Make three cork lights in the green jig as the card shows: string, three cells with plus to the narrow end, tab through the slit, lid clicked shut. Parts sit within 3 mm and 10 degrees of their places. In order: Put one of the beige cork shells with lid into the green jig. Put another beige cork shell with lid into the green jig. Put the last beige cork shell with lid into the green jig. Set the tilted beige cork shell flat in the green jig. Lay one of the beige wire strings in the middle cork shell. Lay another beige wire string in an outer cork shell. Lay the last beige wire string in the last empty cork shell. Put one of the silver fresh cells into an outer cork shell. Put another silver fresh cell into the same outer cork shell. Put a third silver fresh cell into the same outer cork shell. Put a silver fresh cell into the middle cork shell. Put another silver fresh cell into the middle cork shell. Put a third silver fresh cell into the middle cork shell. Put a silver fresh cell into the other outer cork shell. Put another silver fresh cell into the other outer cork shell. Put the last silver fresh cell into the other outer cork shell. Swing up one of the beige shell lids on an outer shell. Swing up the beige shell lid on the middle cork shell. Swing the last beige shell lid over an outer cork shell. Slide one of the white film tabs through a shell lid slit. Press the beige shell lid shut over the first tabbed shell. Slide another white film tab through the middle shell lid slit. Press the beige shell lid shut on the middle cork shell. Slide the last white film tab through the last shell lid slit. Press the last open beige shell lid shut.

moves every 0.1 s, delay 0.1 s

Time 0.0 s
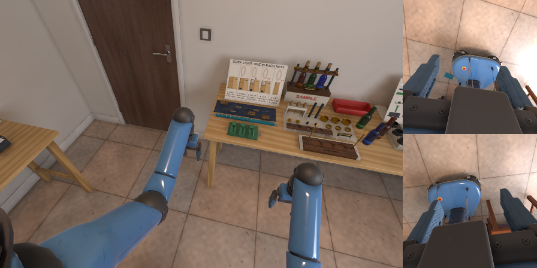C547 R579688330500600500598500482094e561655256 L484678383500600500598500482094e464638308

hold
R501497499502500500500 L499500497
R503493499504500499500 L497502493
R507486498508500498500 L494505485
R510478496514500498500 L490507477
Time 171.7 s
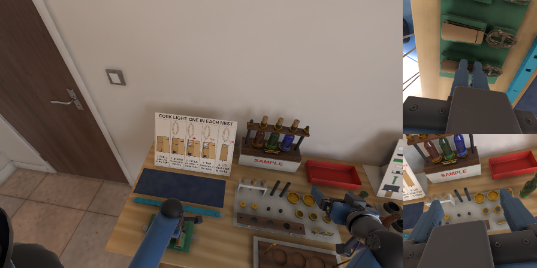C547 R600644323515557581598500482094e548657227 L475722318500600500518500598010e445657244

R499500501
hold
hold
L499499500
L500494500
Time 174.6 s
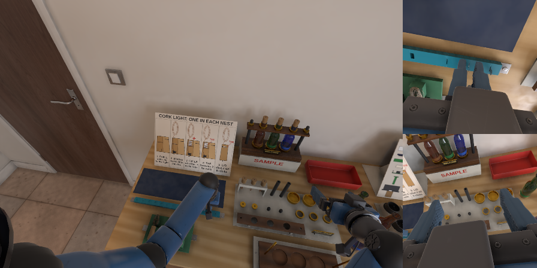C547 R600644323515557581598500482094e549657226 L507726344500600500598500483014e465653278

L500504500
hold
hold
L500500500500501500486
hold
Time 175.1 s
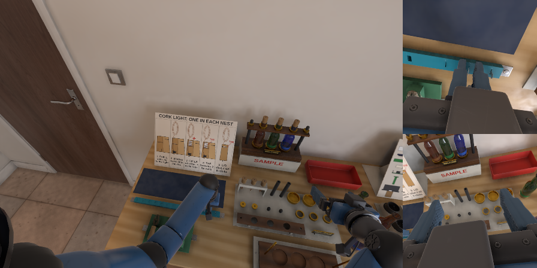C547 R600644323515557581598500482094e549657226 L507727344500600500598500482014e465653278

hold
hold
hold
hold
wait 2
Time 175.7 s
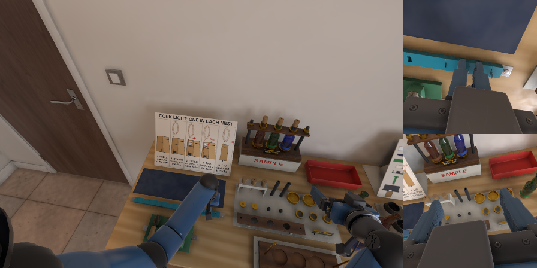C547 R600644323515557581598500482094e549657226 L507727344500600500598500482004e465653278

hold
hold
L500493499
L499484499500499500500
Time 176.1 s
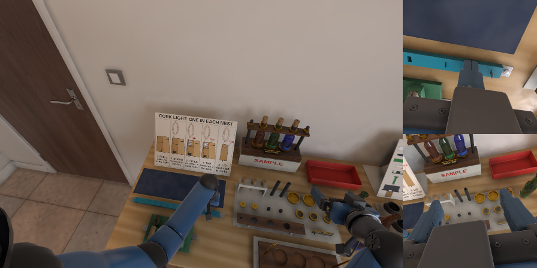C547 R600644323515557581598500482094e549657226 L507727344500600500598500482000e465653278

L495473497500494500500
L488467494500488499500
L475475488500475498500
L463488481500462498500
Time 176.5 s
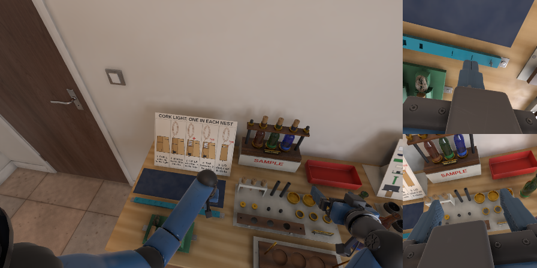C547 R600644323515557581598500482094e548657226 L503715342501600500600499496000e460655272

L457495478500455498500
L456497478501454498500
L456498478501455498500
L457498479501455498500
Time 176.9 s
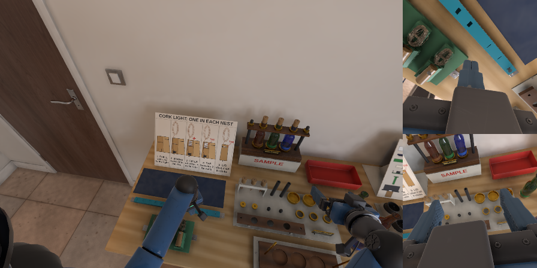C547 R600644323515557581598500482094e549657226 L485713333504600503581495558000e450658256

L458498479502455499500
L459499479502458500500
L466502481502469500500
L475505483501481500500
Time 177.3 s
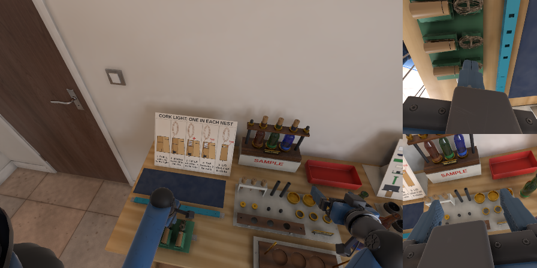C547 R600644323515557581598500482094e549657226 L466712324503600508530491595000e446657240

L486507488500491500500
L495508494
L499505499500500501500
L500502500
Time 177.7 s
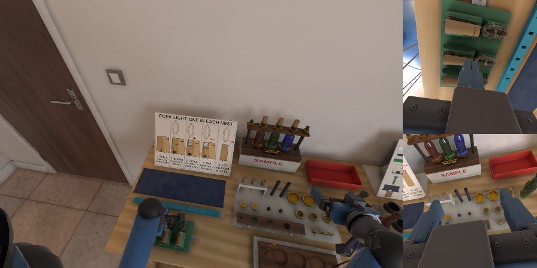C547 R600644323515557581598500482094e549657227 L461715320502600509518491598000e446656236

hold
hold
hold
hold
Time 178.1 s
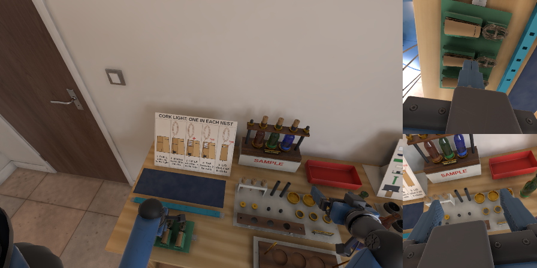C547 R600644323515557581598500482094e549657226 L461715320501600509518491598000e446656236

hold
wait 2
L500499500500502500500
L500499500500503500500
L500500500500502500500
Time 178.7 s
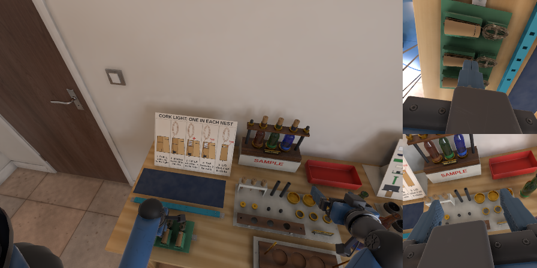C547 R600644323515557581598500482094e549657226 L461715320501600509520491598000e446656236

hold
hold
hold
R500501500e501504502 L500501500e500504500
R500504500e501507502 L500504500e500507500
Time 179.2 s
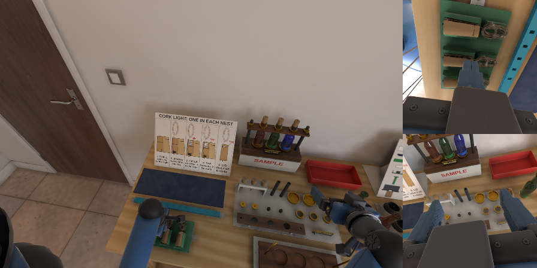C547 R600644323515557581598500482094e549658227 L461715320502600509521491597000e446656236

R500506500e501508501 L500506500e500508500
hold
R500501500 L500501500
hold
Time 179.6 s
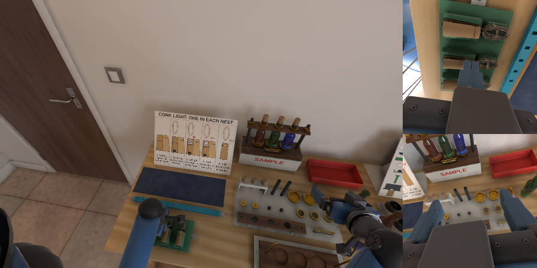C547 R600643323515557581598500482094e549657227 L461715320502600509521491597000e446656236

hold
hold
R500501500 L500501500
R500504500e500505500 L500504500e500505500
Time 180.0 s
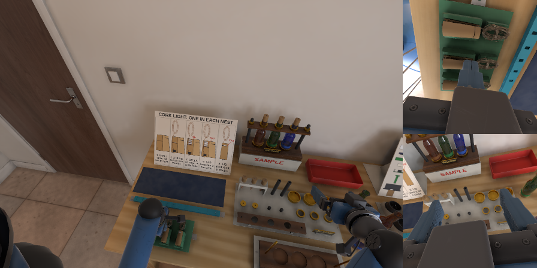C547 R600644323515557581598500482094e549657227 L461715320502600509521491597000e446656236

R500508500e501509501 L500507500e500509500
R500506500e501508501 L500506500e500508500
hold
hold
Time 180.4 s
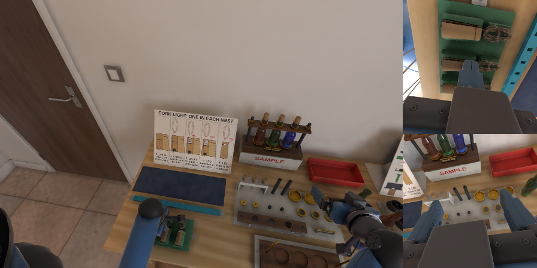C547 R600643323515557581598500482094e549657227 L461714320502600509521491597000e446656236

hold
hold
L500501500497498501500
L500502501494497501500
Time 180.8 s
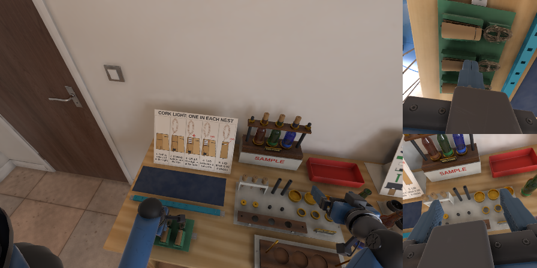C547 R600643323515557581598500482094e549657227 L461715320501600508521492597000e446656237

L500504501494498501500
L500504501495499501500
hold
hold
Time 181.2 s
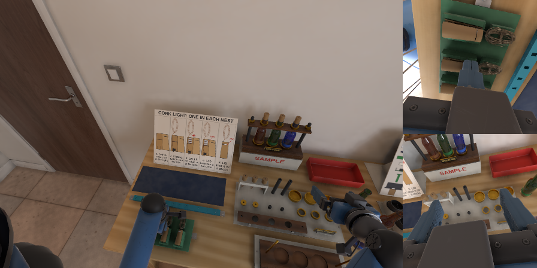C547 R600644323515557581598500482094e549657227 L461716320500600500518500598000e447657241

hold
L500500500500500500510
L500500500
hold
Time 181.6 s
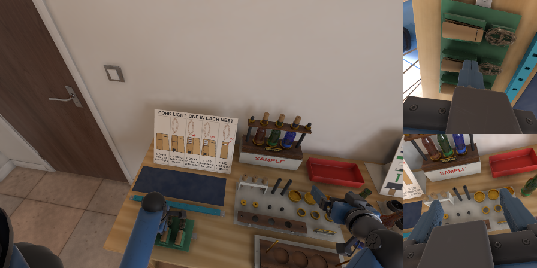C547 R600643323515557581598500482094e549657227 L461716320500600500518500598001e447657242

hold
hold
L500501499
L499502499
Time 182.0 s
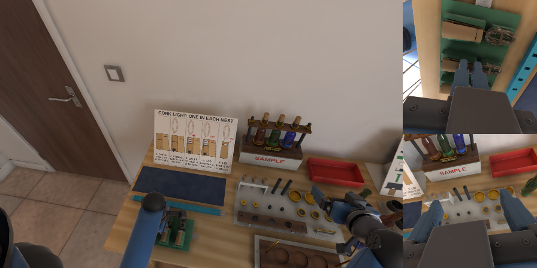C547 R600643323515557581598500482094e549657227 L461716320500600500518500598010e447657241

L499503500
L499504500
L499504500
L499504500
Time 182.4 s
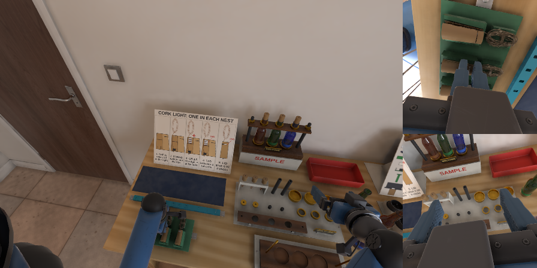C547 R600643323515557581598500482094e549657227 L461717320500600500518500598010e447657242

L500504500
hold
hold
L499504500
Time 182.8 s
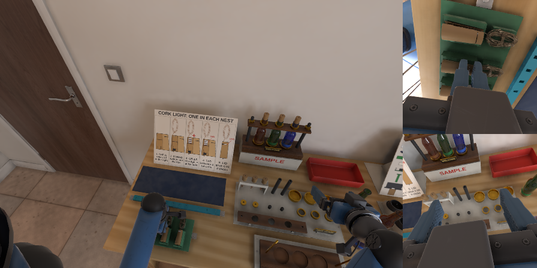C547 R600644323515557581598500482094e549657227 L461717320500600500518500598010e447657242

L499503500
L499498500
L500492501501501500500
L509487504501508500500
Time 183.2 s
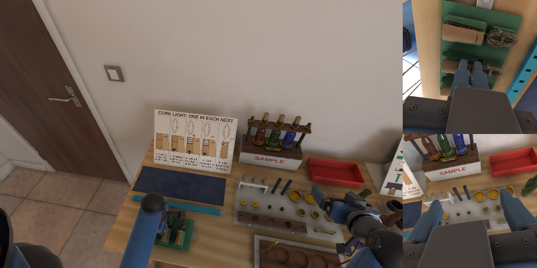C547 R600643323515557581598500482094e549657227 L460716320500600500519500598010e447657241

L520486508500518500504
L533491514500529500500
L543498517500537500500
L548501519500541500500
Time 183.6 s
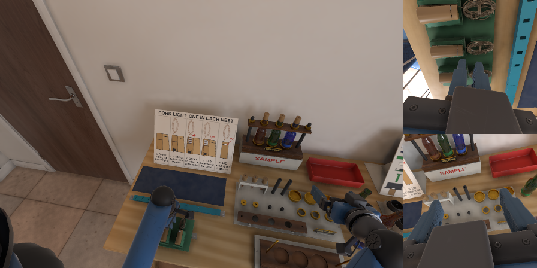C547 R600643323515557581598500482094e549657227 L474712326500600500556500583014e448658250

L548502519500542500500
L548502519500542499500
L548501519500542499500
L547501519500542500500
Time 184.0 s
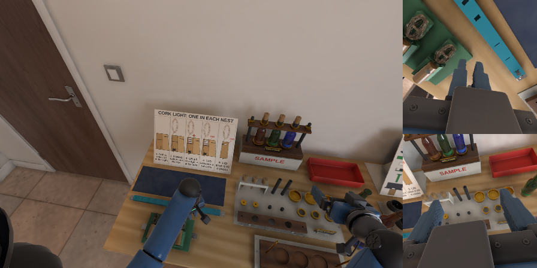C547 R600643323515557581598500482094e549657227 L495713334500600500594500533014e455657264

L546502519500540500500
L541507516500531499500
L534511513500521499500
L522512509500511499500
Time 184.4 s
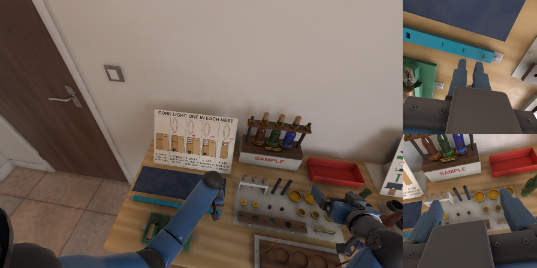C547 R600644323515557581598500482094e549657227 L513716341500600500599500485014e466653276

L512509505
L505505502
L501501500500500500500
hold
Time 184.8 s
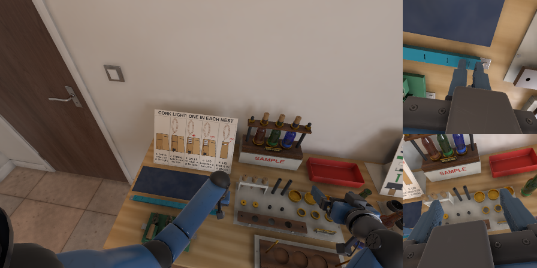C547 R600643323515557581598500482094e549657227 L517719342500600500598500482014e468652279

hold
L500503500
L500506500
L500507500
L500507500
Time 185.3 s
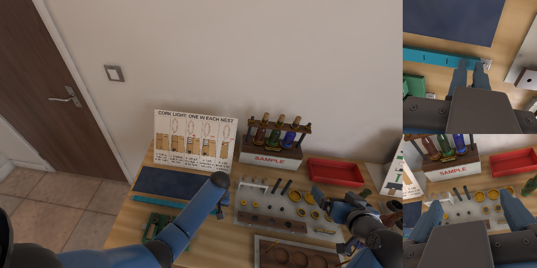C547 R600644323515557581598500482094e549657227 L517720342500600500598500482014e468652279

hold
hold
L500500500500500500486
L500500500
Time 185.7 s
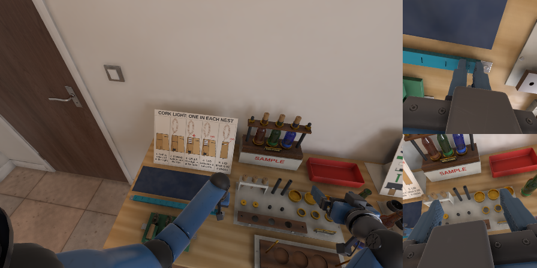C547 R600643323515557581598500482094e549657227 L517722342500600500598500482014e469652279

hold
hold
hold
hold
hold
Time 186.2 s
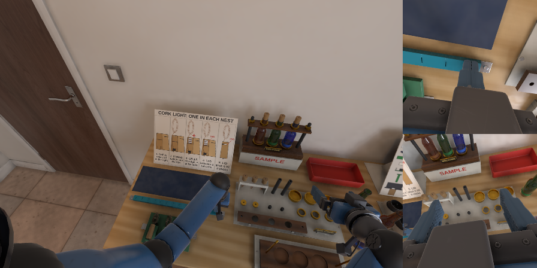C547 R600643323515557581598500482094e549657227 L517722342500600500598500482000e469652279

hold
L500494500
L499487500
L496476499500498500500
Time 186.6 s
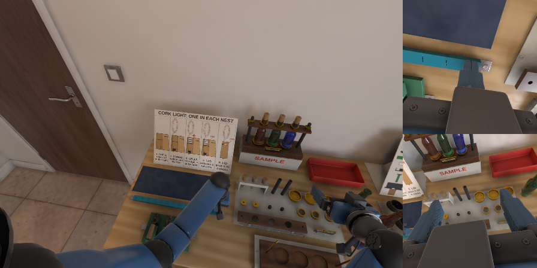C547 R600644323515557581598500482094e549657227 L517719342500600500598500482000e468652279

L491469497500494500500
L476475493500484499500
L460485490500473498500
L452493487500468498500
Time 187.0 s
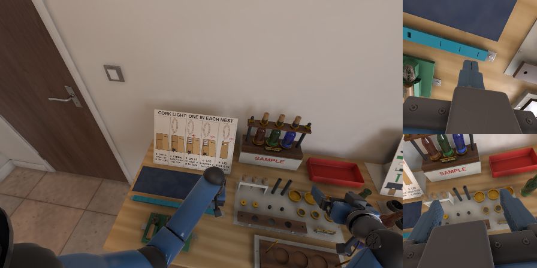C547 R600644323515557581598500482094e549657227 L506709340502600500600498505000e461655273

L450497487500467499500
L450499487500467499500
L451499488501467499500
L452499488501467499500
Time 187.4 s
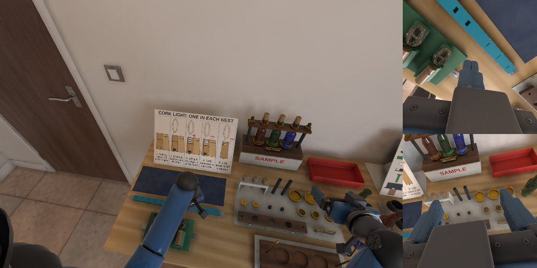C547 R600643323515557581598500482094e549657227 L485708334504600503585495553000e452658260

L451498488501467499500
L450498488501468499500
L450499488501468500500
L452499488501468500500
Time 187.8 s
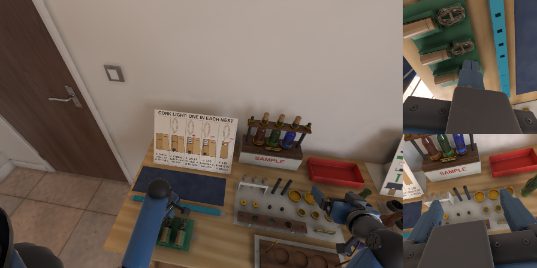C547 R600643323515557581598500482094e549657227 L463707329504600506549493587000e448658247

L456499488502471500500
L465502487501480500500
L477506487500489501500
L488508491500495501500
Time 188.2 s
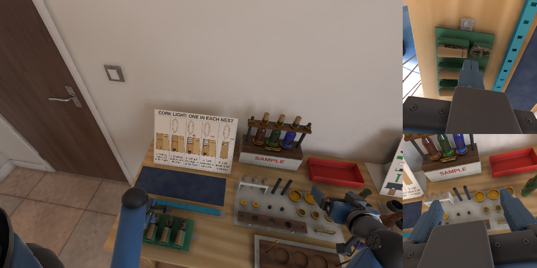C547 R600643323515557581598500482094e549657227 L448708323502600508519491598000e450657239

L495508496
hold
R500500500
L500500500
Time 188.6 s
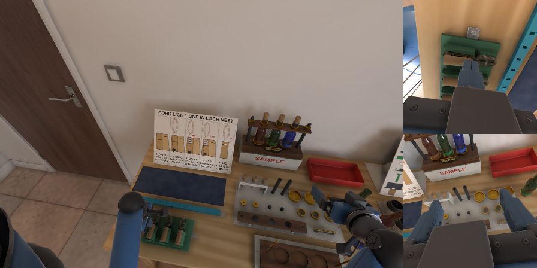C547 R600644323515557581598500482094e549657227 L446710322502600508518491598000e450656238

hold
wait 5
L500500500500502500500
L500500500500503500500
hold
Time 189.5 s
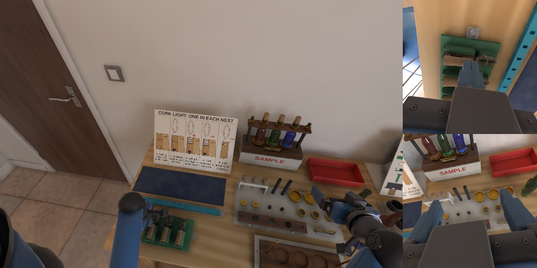C547 R600644323515557581598500482094e549657227 L446710322502600508520491598000e450656238

L500500500500501500500
hold
hold
R500500500
R500503500 L500502500
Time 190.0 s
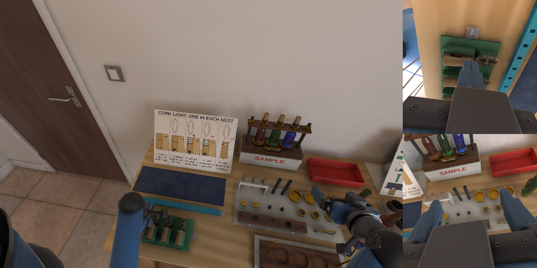C547 R600644323515557581598500482094e549657227 L447710322502600508521491597000e450656238

R500506500e500506500 L500505500e500506499
R500505500e501508501 L500506500e500508499
R500502500
hold
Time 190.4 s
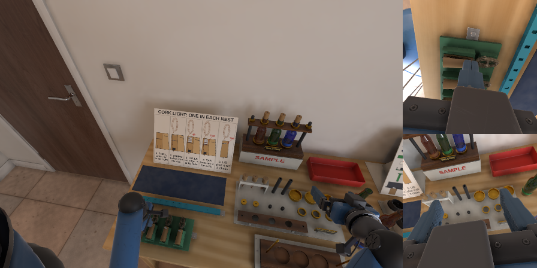C547 R600643323515557581598500482094e549657227 L447710322502600508521491597000e450656238

hold
hold
hold
R500502500 L500502500
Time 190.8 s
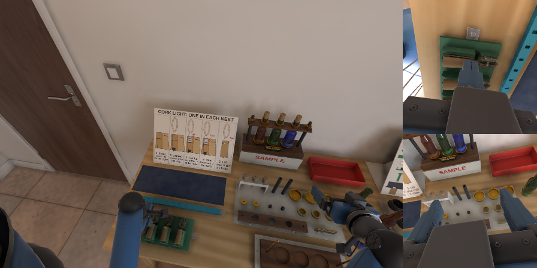C547 R600644323515557581598500482094e549657227 L447710322502600508521491597000e450656238

R500503500e500504500 L500503500e500504499
R500502500
hold
L500502500
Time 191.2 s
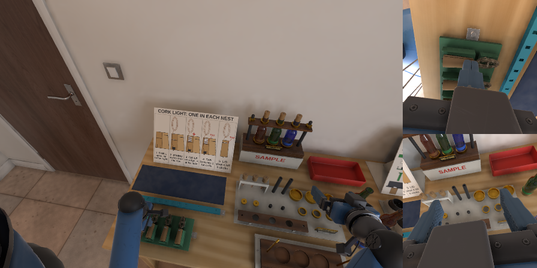C547 R600644323515557581598500482094e549657227 L446710323502600509521491597000e450656238

hold
hold
L500500499
L500497499501500500500
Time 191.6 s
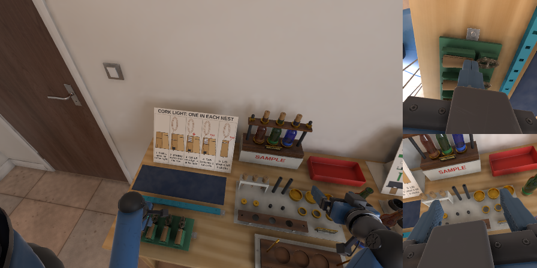C547 R600644323515557581598500482094e549657227 L446710322502600509521491597000e450656238

L499496499503498500500
L499496499504497499500
L500497499503497499500
L500498500
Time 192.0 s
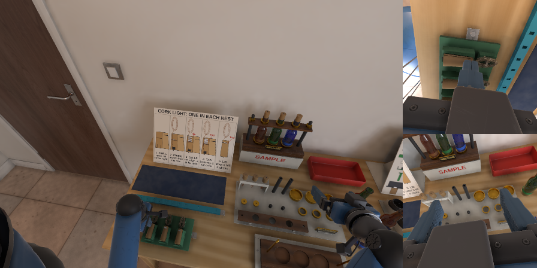C547 R600644323515557581598500482094e549657227 L446708322502599513518487598000e450656235

hold
hold
hold
hold
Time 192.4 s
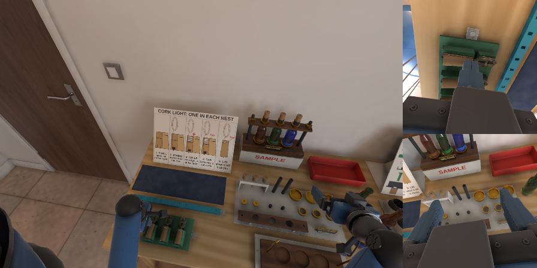C547 R600644323515557581598500482094e549657227 L446708322502599513517487598000e450656235

hold
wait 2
L500501500
hold
L500501499
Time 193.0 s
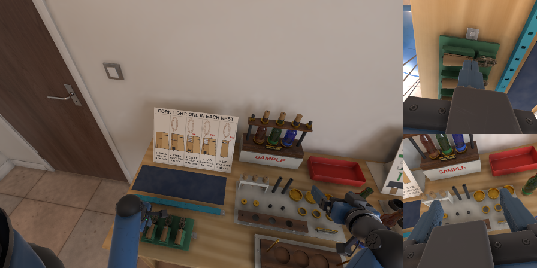C547 R600644323515557581598500482094e549657227 L446708322502599513517487598000e450656235

hold
hold
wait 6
R500501500 L500501500
R500504500e500504500 L500504500e500504500
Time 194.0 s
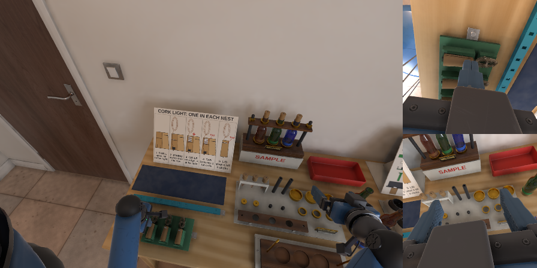C547 R600644323515557581598500482094e549657227 L446708322502599513517487598000e450656234

R500506500e500507500 L500506500e500507500
R500504500e500506500 L500504500e500506500
R500501500
hold
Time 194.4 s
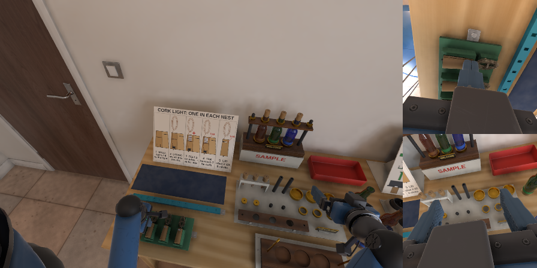C547 R600644323515557581598500482094e549657227 L446708322502599513517487598000e450656234

hold
hold
R500501500 L500502500
R500504500e500505500 L500505500e500505500
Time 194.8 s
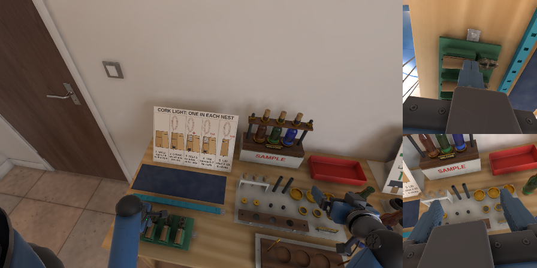C547 R600644323515557581598500482094e549657227 L446709322502599513517487598000e450656235

R500505500e500507500 L500505500e500507500
hold
R500500500
hold
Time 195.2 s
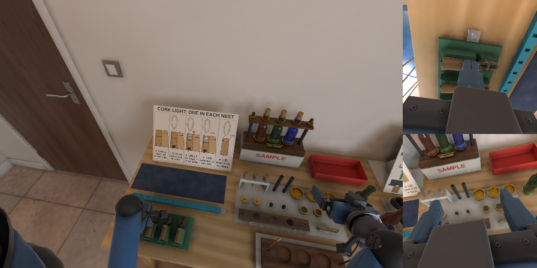C547 R600644323515557581598500482094e549657227 L446708322502599513517486598000e450656235

hold
hold
hold
L500501501495501501500
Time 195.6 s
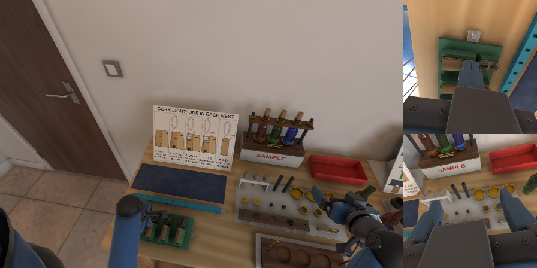C547 R600644323515557581598500482094e549657227 L446708322502599513517487598000e450656235

L500501501490501502500
L500502502491500502500
L500503502494499501500
L500502500497500500500
